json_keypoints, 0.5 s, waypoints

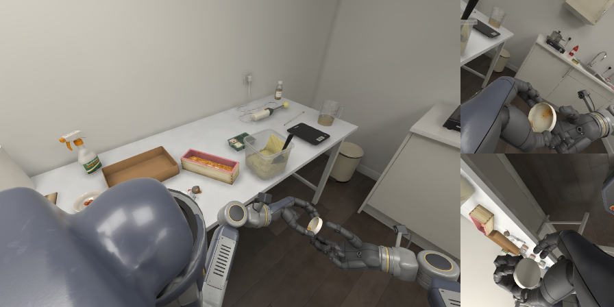R 480 148 159, -40 85 34, -14 31 -94, 62, tips 15 8 125, 23 85 126, 6 84 125, -10 40 66, -21 39 59. L 468 178 174, 41 -84 -35, -90 -43 -1, 47, tips 14 -15 124, 23 -76 126, 6 -77 125, -10 -43 56, -22 -42 51. Camera 87 69 677, 49 62 -61, 79 -62 0
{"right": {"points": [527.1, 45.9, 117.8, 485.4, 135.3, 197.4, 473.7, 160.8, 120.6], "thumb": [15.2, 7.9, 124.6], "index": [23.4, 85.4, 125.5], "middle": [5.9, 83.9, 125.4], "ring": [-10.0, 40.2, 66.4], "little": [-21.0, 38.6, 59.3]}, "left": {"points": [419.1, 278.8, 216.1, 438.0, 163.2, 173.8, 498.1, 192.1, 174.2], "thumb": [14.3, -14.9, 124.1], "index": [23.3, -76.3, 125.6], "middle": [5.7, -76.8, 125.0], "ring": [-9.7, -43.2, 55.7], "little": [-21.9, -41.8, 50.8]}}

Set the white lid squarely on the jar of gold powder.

{"right": {"points": [526.9, 45.9, 117.7, 484.1, 137.8, 189.9, 474.6, 158.4, 127.7], "thumb": [15.2, 14.3, 124.6], "index": [23.4, 76.5, 125.6], "middle": [5.9, 74.2, 125.4], "ring": [-9.7, 40.3, 66.4], "little": [-20.7, 38.6, 59.3]}, "left": {"points": [422.7, 264.5, 212.9, 448.5, 152.8, 168.9, 495.0, 175.3, 169.4], "thumb": [15.3, -32.8, 121.1], "index": [22.5, -67.3, 124.2], "middle": [5.6, -68.0, 123.0], "ring": [-9.9, -42.6, 55.9], "little": [-21.6, -41.8, 50.8]}}
